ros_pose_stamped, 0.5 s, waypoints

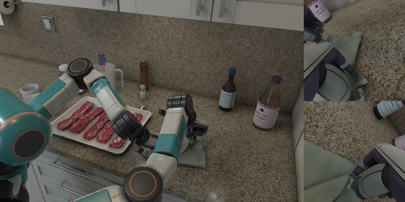R 709 38 35, -2 -25 -97, 86 50 -14, 0, tips 17 47 121, 17 61 122, 7 34 72, -8 28 64, -17 31 56. L 559 -5 16, 6 -13 -99, -100 -1 -5, 7, tips 15 -28 122, 15 -64 122, 6 -36 87, -9 -32 78, -18 -32 70. Camera 281 -597 698, 31 79 -53, 93 -37 0
right_pose: {position: {x: 0.7090, y: 0.0384, z: 0.0346}, orientation: {x: 0.489, y: 0.863, z: -0.114, w: 0.055}}
right_gripper: {position: 0.0000}
right_thumb: {thumb_x: 0.0173, thumb_y: 0.0466, thumb_z: 0.1210}
right_index: {index_x: 0.0167, index_y: 0.0607, index_z: 0.1219}
right_middle: {middle_x: 0.0067, middle_y: 0.0336, middle_z: 0.0718}
right_ring: {ring_x: -0.0082, ring_y: 0.0282, ring_z: 0.0641}
right_little: {little_x: -0.0168, little_y: 0.0306, little_z: 0.0559}
left_pose: {position: {x: 0.5588, y: -0.0046, z: 0.0160}, orientation: {x: 0.707, y: -0.704, z: 0.066, w: 0.027}}
left_gripper: {position: 0.0073}
left_thumb: {thumb_x: 0.0150, thumb_y: -0.0279, thumb_z: 0.1220}
left_index: {index_x: 0.0155, index_y: -0.0639, index_z: 0.1224}
left_middle: {middle_x: 0.0063, middle_y: -0.0365, middle_z: 0.0869}
left_ring: {ring_x: -0.0086, ring_y: -0.0317, ring_z: 0.0781}
left_little: {little_x: -0.0184, little_y: -0.0320, little_z: 0.0705}

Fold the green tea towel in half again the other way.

right_pose: {position: {x: 0.7085, y: 0.0382, z: 0.0344}, orientation: {x: 0.489, y: 0.863, z: -0.114, w: 0.056}}
right_gripper: {position: 0.0002}
right_thumb: {thumb_x: 0.0209, thumb_y: 0.0770, thumb_z: 0.1010}
right_index: {index_x: 0.0211, index_y: 0.0321, index_z: 0.1098}
right_middle: {middle_x: 0.0073, middle_y: 0.0331, middle_z: 0.0699}
right_ring: {ring_x: -0.0087, ring_y: 0.0284, ring_z: 0.0624}
right_little: {little_x: -0.0161, little_y: 0.0306, little_z: 0.0566}
left_pose: {position: {x: 0.5593, y: -0.0045, z: 0.0158}, orientation: {x: 0.706, y: -0.705, z: 0.057, w: 0.030}}
left_gripper: {position: 0.0005}
left_thumb: {thumb_x: 0.0151, thumb_y: -0.0365, thumb_z: 0.1220}
left_index: {index_x: 0.0156, index_y: -0.0641, index_z: 0.1222}
left_middle: {middle_x: 0.0064, middle_y: -0.0365, middle_z: 0.0867}
left_ring: {ring_x: -0.0086, ring_y: -0.0316, ring_z: 0.0774}
left_little: {little_x: -0.0177, little_y: -0.0325, little_z: 0.0707}
